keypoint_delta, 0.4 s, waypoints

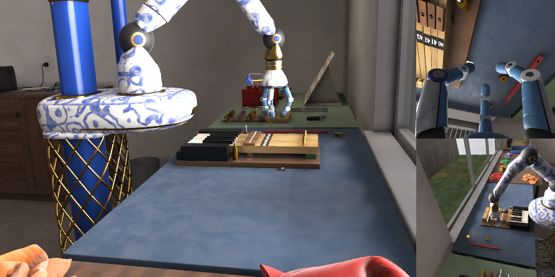R 221 262 1474, 0 100 -1, 41 1 91, 43, tips 0 -30 146, 25 14 146, -26 15 146. Base. Camera 1137, -1 23 97, 100 5 0

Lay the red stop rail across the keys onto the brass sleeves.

R586516641512500499489499506t500500500i500500500m500500500 B500500500
